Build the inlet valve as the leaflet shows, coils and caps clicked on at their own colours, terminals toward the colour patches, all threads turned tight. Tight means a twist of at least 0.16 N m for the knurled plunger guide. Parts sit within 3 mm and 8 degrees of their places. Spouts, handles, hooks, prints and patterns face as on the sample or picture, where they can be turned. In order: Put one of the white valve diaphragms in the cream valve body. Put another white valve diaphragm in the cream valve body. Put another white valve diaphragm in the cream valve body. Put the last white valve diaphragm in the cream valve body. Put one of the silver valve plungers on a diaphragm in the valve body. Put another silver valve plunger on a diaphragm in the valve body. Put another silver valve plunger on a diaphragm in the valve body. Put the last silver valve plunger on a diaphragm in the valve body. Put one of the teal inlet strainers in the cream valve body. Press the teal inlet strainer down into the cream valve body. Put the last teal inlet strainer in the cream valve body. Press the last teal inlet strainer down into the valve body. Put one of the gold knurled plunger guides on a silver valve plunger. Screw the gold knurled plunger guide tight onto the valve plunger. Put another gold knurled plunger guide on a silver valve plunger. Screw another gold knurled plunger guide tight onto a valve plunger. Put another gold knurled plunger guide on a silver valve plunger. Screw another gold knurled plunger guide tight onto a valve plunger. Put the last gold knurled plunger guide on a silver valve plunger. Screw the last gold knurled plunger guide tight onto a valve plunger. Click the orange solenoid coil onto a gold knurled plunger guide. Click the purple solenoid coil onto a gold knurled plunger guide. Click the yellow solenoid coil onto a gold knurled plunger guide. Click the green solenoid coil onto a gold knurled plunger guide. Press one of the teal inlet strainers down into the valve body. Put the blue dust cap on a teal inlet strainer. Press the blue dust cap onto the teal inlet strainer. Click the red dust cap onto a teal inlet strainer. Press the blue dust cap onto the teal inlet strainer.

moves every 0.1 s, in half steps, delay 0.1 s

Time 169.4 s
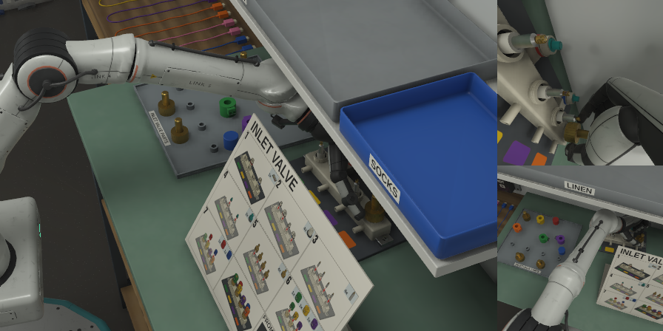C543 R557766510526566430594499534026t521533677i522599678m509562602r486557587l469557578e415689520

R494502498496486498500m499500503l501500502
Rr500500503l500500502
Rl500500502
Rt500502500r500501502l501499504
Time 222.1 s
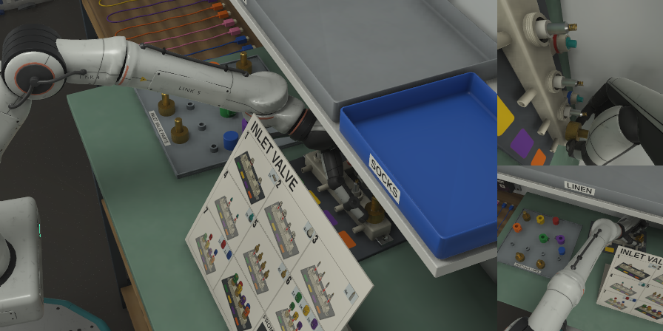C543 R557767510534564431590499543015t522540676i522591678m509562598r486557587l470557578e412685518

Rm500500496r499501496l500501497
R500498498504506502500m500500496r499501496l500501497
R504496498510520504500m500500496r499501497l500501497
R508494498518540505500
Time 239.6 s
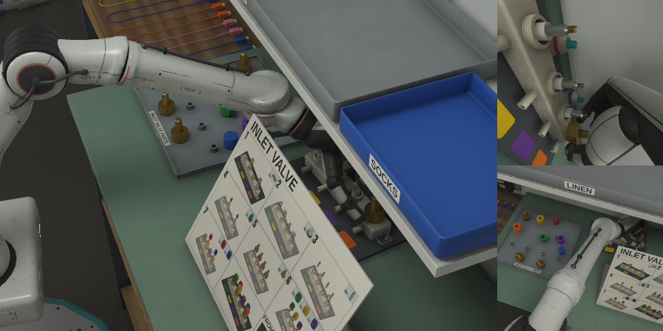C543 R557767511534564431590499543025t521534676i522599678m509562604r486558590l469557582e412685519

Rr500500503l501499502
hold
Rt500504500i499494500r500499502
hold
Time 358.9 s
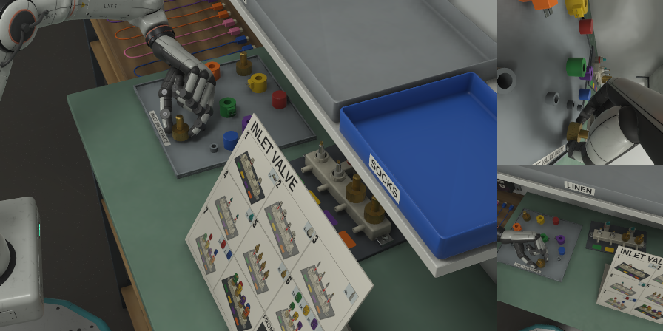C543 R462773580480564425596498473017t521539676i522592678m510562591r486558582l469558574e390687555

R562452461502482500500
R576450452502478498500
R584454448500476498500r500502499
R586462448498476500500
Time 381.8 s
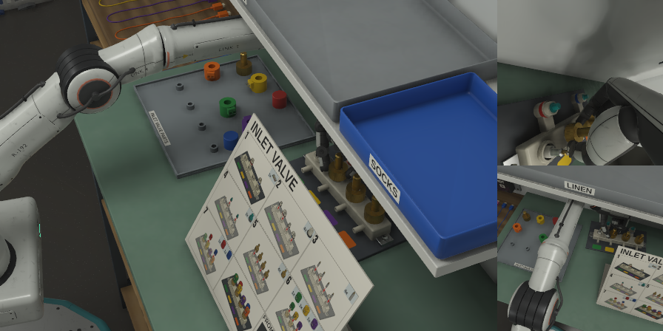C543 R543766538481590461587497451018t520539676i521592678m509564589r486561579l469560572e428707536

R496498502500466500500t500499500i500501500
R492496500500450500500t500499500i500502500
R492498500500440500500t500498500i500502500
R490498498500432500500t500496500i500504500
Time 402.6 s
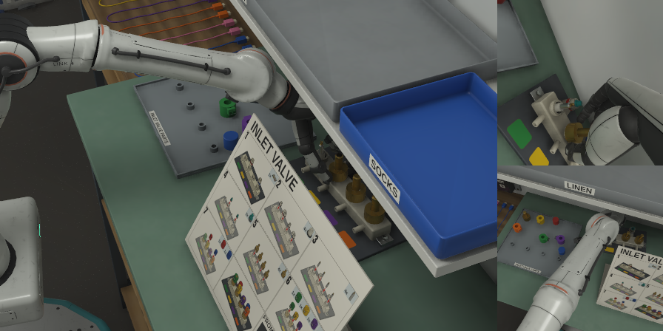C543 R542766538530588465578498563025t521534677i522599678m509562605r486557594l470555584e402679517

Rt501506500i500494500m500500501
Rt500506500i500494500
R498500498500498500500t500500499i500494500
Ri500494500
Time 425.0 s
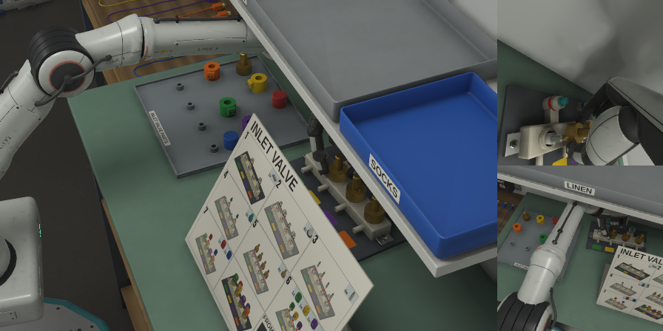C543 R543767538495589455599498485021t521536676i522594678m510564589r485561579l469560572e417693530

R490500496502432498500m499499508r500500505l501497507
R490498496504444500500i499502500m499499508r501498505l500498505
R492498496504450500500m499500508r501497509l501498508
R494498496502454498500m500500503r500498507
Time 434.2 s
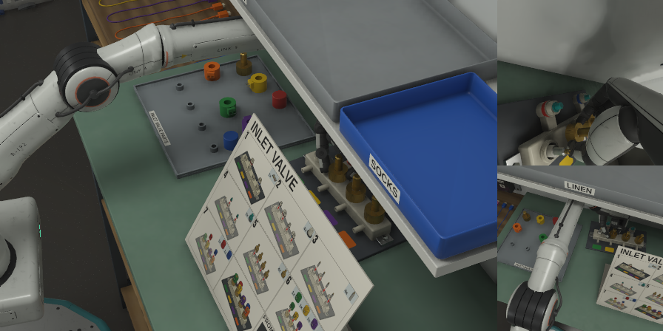C543 R543767538483590460590497456019t521538677i521593678m509564589r486561579l469559572e426704535

R492498498498438500500t500498500i500502500
R490498498500428500500t500496500i500505500m500500503r500499502l500499502
R488498499502424500500t500496500m500498509r500496505l501498505
R488500499502432500500t500498500m500497511r500497509l502496506
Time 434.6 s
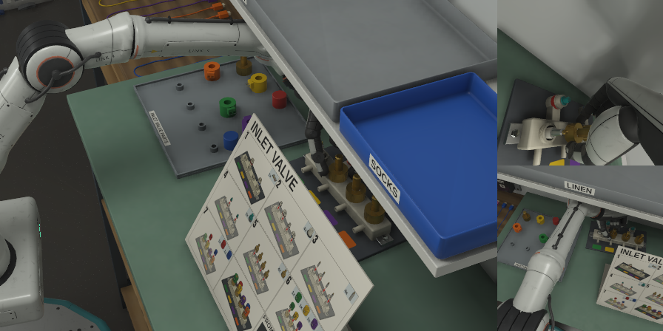C543 R543767538501589454600498499023t521535677i522596678m509564590r486561580l469559573e413689528

R490500496502444498500m500497507r500500506l501498507
R494500494502450498500m499499505r500500504
R494498494502456500500r500500503l500501504
R494498494502462500500m500500503r500500503l500500503
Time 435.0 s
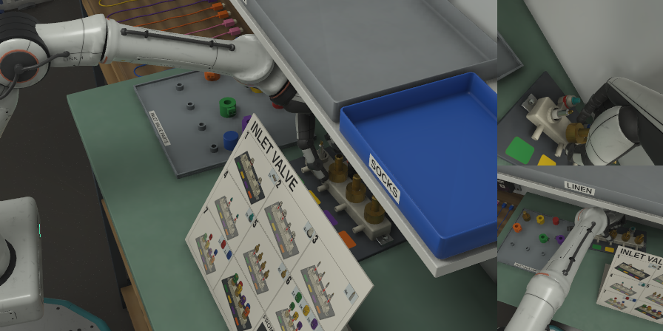C543 R542767539522588458590499544025t521533677i522599678m509561601r486558589l469556581e404681520

R496496496502470500500t500501500m500501503r500500503
R498496496504484500500l501499502
Rr500499502
R498500498502500500500
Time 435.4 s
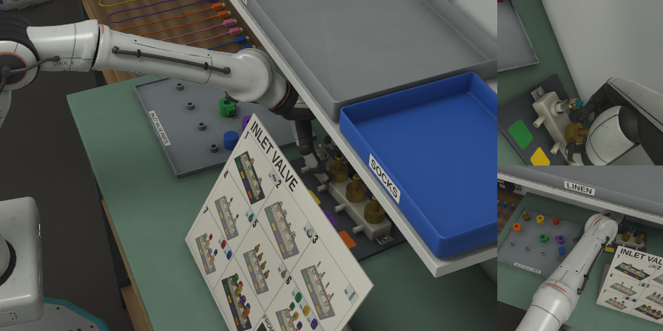C543 R542767538531588464578498563025t521534677i522599678m509561605r486558592l469556584e402679517

hold
hold
Rt500504500i499495500
Rt500505500i499494500
Rt500505500i500494500
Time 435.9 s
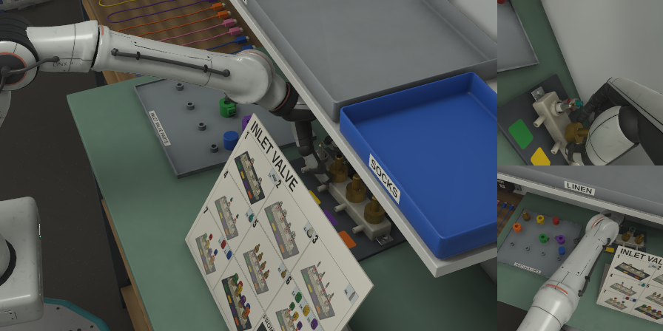C543 R542767538531589465578498563023t521535677i522598678m509561605r486557593l470555585e402679517

R500498498t500505500i500493500
Rt500499500i500493500
Rt500503499i500497499
Rt501511497i502491497m500500498r500500498l500501498
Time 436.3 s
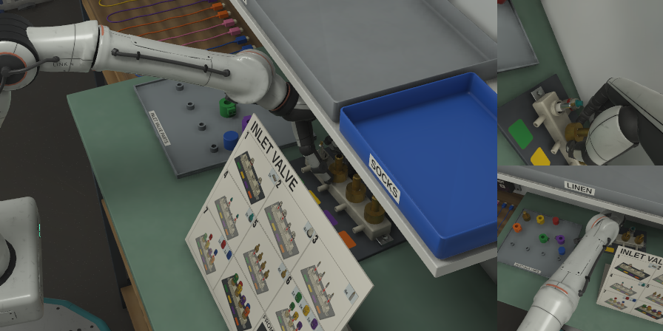C543 R542767538530589465578498563018t521537677i521592679m509561605r486557593l470555585e402679517

Rt501518496i502485495m500500495r500500496l501500496
Rt502521494i503482494r500500496l501501496
R498498500500498500500t501520495m500500495r500500496l501501496
Ri502482495m500500496r500500496l501501496
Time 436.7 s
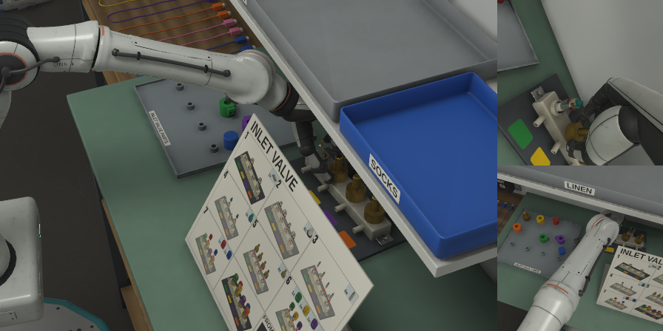C543 R542767538530589465578498563015t522540676i522591678m509562600r486557589l470556581e402679517

R498498500500498500500i502482495m500500496r500501496
R498498500500500500500m500500496r499501496l500501497
R500498500500514500500t502520495m500500496r499501496l500500497
R500498500500528500500m500500496r499501496l500501497
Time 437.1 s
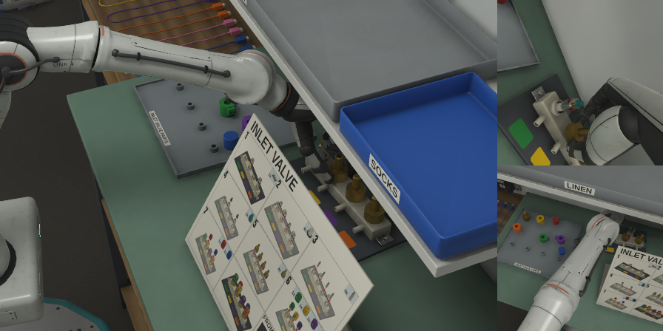C543 R542767538529589464580498560015t521540676i521591678m509562594r486558583l470557576e403679517

R502498502502536500500m500501496l500501497
R504498502502542500500
R504498502500546500500t503519495m500502498r500502498l500501498
R504498500498550500500
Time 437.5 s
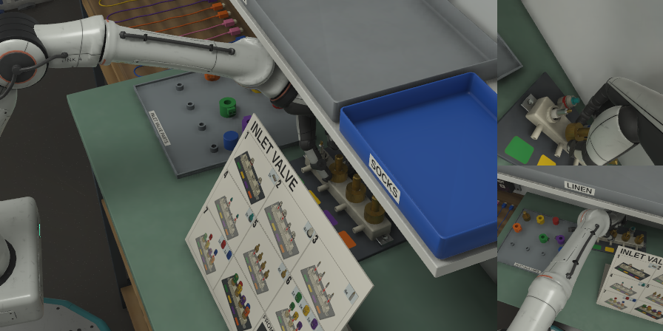C543 R542767538519590460593498537015t520540677i521591678m509563590r486559581l469558573e404681520

R506496500500562500500
R506496500500572500500
R506498500500570498500
R506496498498566498500
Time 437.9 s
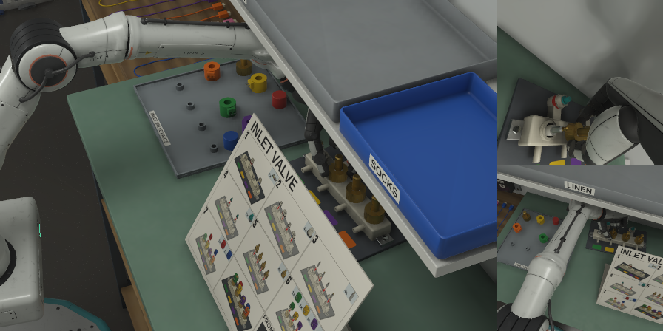C543 R543767538498590457600498490016t521540677i521591678m509564589r486560579l469559572e413688527

R504496498498558500500
R504498498498546500500
R502498498498526500500
hold
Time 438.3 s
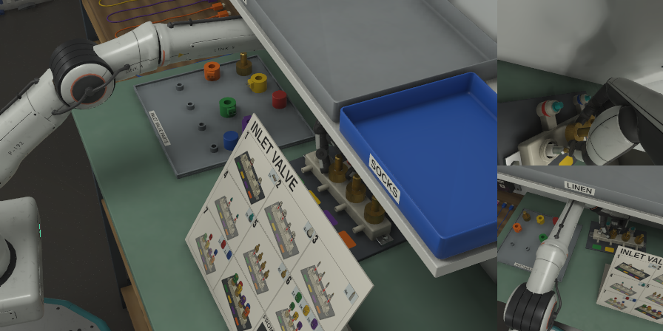C543 R543767538483591461588497453016t520540677i521590678m509564589r486560579l469559572e425704535

hold
hold
R498496498500502500500t503512497i502489497r500501500
R498496498500500500500t500502500i500498500r500501500
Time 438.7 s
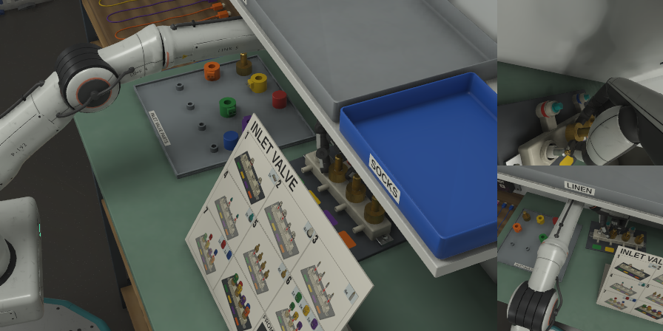C543 R543767538482590461587497452016t520540677i521591678m509564589r486560579l469559572e427707536

R498496500500484500500t500499500i500501500r500499500
R496498500500466502500t500499500i500501500r500499500
R492498500498448500500t500499500i500502500
R490498500498438500500t499498500i500502500
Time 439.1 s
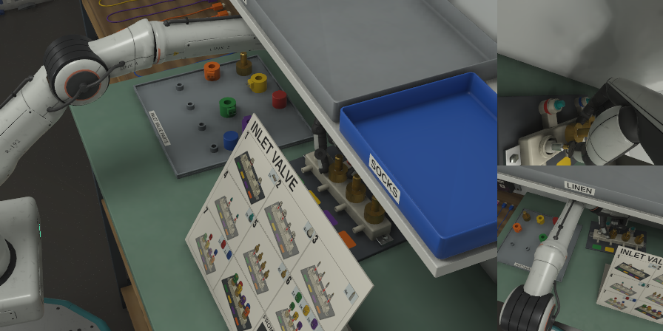C543 R543767538488590457594498467020t521537677i522593678m509564589r486560580l469559572e424701534

R488498499500430500500t500496499i500506499m500498504r500499503l501498503
R490500496502424500500m500499505r500499505l500498504
R490498498502432498500t501499500i500503500m500498511r500498510l500500506
R490498496502442498500m500499510l501499506
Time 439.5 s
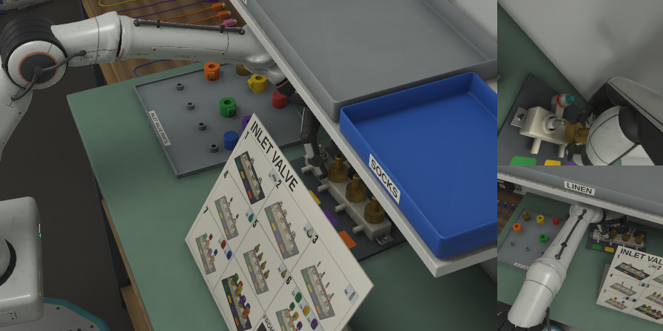C543 R542767538511589455598499520026t520533676i522598678m509563594r486558584l469557575e410685525

R492500496502450500500m499500508r500499506l501499503
R494500494502456500500l500500502
R494498496502462500500m500500503r500500503l500500502
R496496496504470500500m500500502l500500502
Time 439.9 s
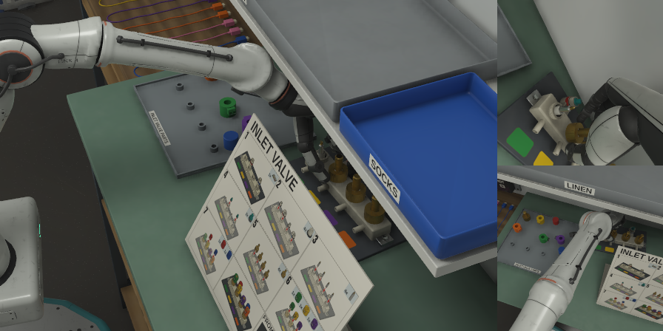C543 R542767538528588462582499557025t521534677i522599678m509562604r486557592l469557581e403679518

R498498496504484500500l500500502
R500500496502496500500l500500502
hold
Rl501499501
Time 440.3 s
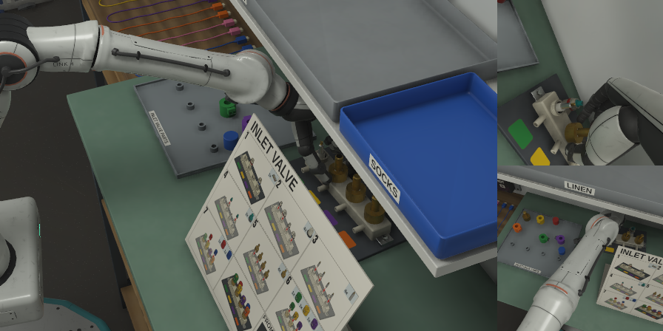C543 R542767538531588465578498563025t521534677i522599678m509562605r486557593l469556584e402679517

Rl501499501
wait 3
Rt500504500i499496500
Rt500505500i499495500
Rt500505500i500494500
Rt501500500i500494500
Rt500499500i500494500
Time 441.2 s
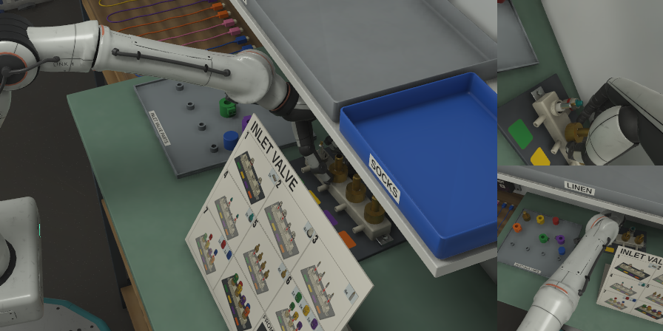C543 R542767538530589465578498563019t521537677i521594678m509562605r486557594l470556584e402679517

Rt500506499i500495499
Rt501514497i502489497m500500497r499501497l500500497
Rt502520495i503483494m500500495r500500496l501500496
R498500498t502520495i503482494r500500496l501501496
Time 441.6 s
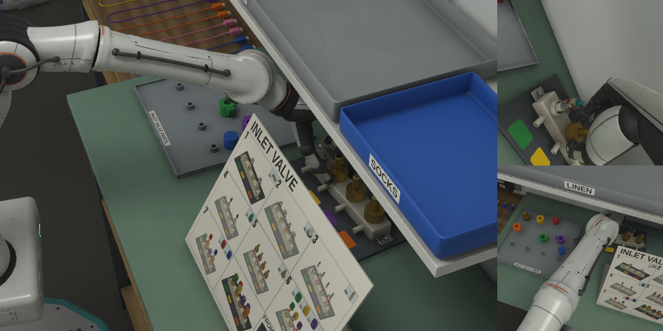C543 R542767538530589465578498563017t521539676i522592678m509562602r486557591l470556582e402679517

R498500498500498500500t502520495i503481494m500500495r500500496l501501496
R498498500500496500500i502481495m500500496r500500496l501501497
Rm500500496r500501496l500501497
R498498500500502500500m500500496r500501496l500501497
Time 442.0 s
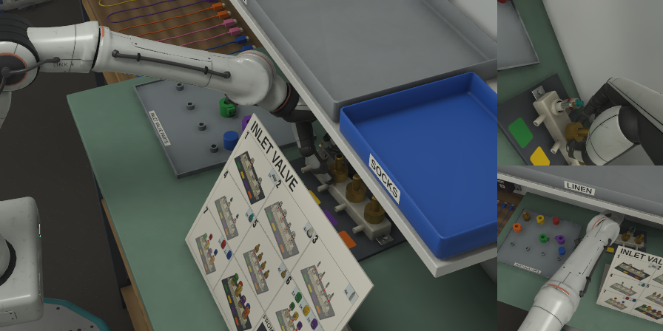C543 R542767538531588465577498564016t521539676i521592678m509562597r486557586l470557578e402679516

R500500500502516500500
R500500500502528500500m500500496r499501496l500501497
R502500502500536502500m500500496
R504500502500542502500
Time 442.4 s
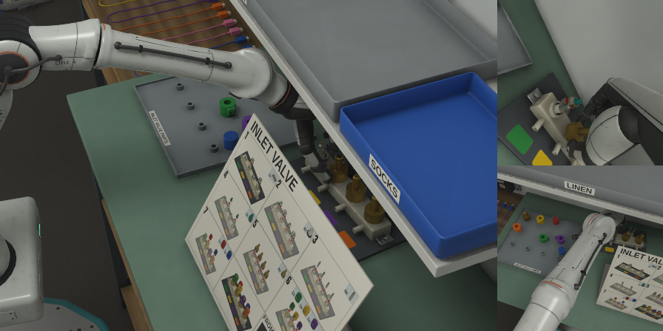C543 R542767538525589462585498552016t521540676i521592678m509562592r486558582l469558574e403679518

R504498502500546500500m500502498r500502498l500501499
R504498502500552498500
R506498500500562498500
R508498500500570500500
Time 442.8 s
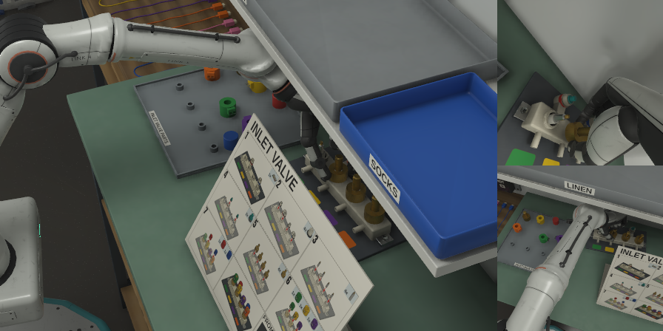C543 R542767538510590457598498518017t518539676i521591678m509564589r486560580l469560572e407683523

R508498502500572500500
R506496502498570500500t508520495i503484495r499501499
R504496500498558500500
R502498500498548500500
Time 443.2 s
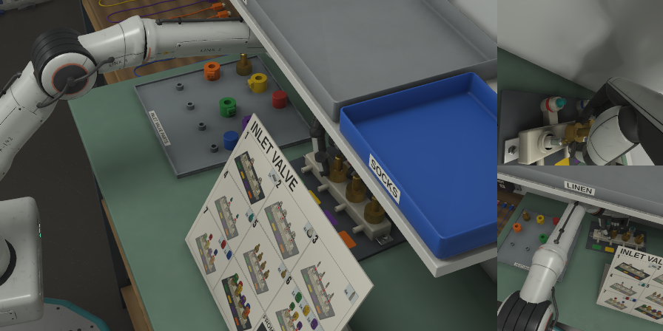C543 R543767538487591460593497463016t516539676i523589677m509564589r485561579l469560572e423700533

R500498500498530500500t510520495i501486496r500501500
hold
R496498500t511521495
hold
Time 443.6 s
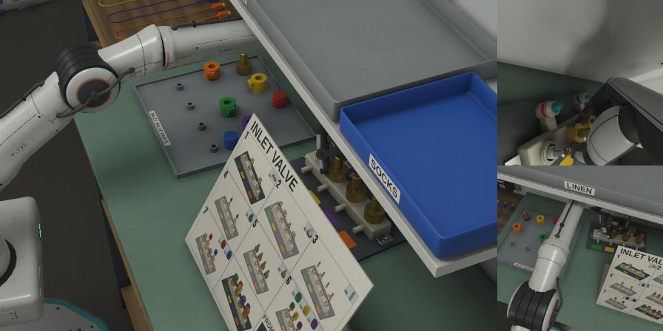C543 R543767538482590461588497452016t516539676i523589677m509564589r486561579l469560572e427707536

Rt510518496i501488497
R498498500500504500500t504507499i500494499
Rt499499500i500499500
R496498498500488500500t499498500i500500499
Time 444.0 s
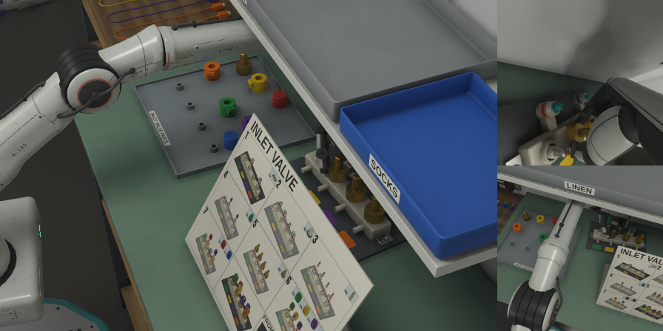C543 R543767538482590461587497452017t517539677i522590678m509564589r486561579l469560572e428707536

R494498498500470500500t500498500i500501500
R492496498498452500500t500498500i500502500
R492498500498440500500t500496500i500504500m500500501r500500501l500500501
R490498500500432500500t503497500i500505500m500501505r500500504l500500504
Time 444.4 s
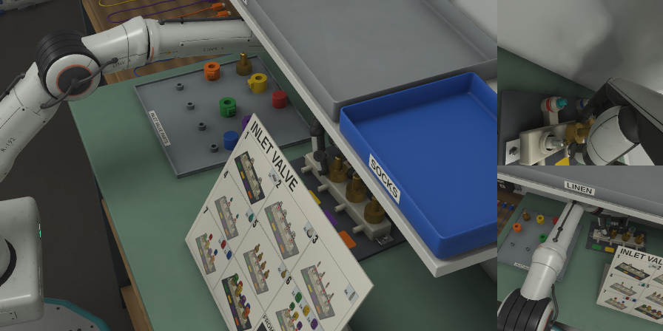C543 R543767538492589456597497477021t516536677i522593678m509564589r486561580l469560572e421697533

R490498498502426500500t504498500m500497510r500496508l501497507
R490498496502428498500t504500500i500503500m500497511r500498505l502495506
R490498496502440498500i499501500m500498506r500496506l501497505
R492498496502450500500m500500503r500498505l501498504
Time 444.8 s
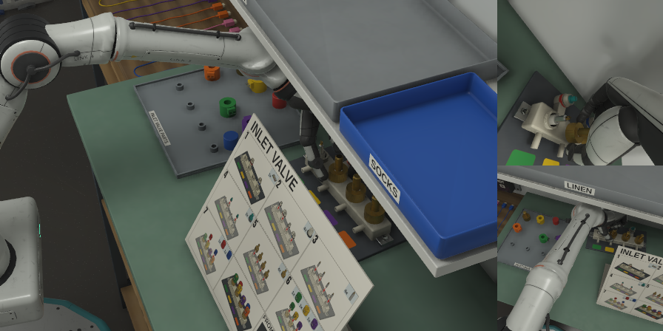C543 R542768538515588456596499529025t520533677i522598678m509561601r486558587l470556580e408684524

R494496496502454500500m499500503l501500503
R496496494502460498500r500500503l501500502
R496496494502466498500m500501503r500501502l500501502
R498498496502480500500m500501503r500501502
